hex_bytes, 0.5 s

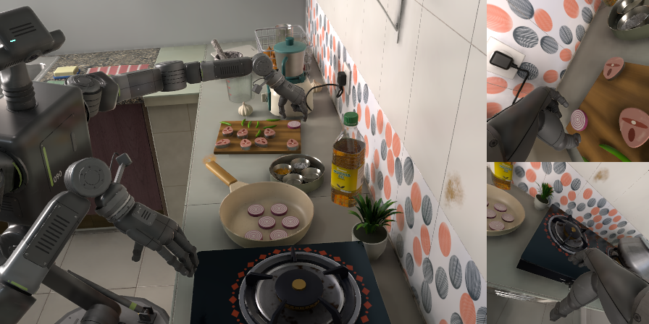R -197 646 670, 0 100 0, 98 0 -20, 96, tips 15 -12 123, 21 106 124, 4 106 125, -13 107 122, -28 104 102. L 127 780 1483, 8 98 19, -91 0 41, 39, tips 15 -10 124, 15 -84 125, 6 -43 74, -10 -40 66, -22 -39 59. Base. Camera 1631, -4 54 84, 100 7 0

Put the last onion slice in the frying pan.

7FF7FC7FF8008008000008008008008008008008008008008008008008008008008037FF815800800800980800800800800800800800800800800800800800800800800800800
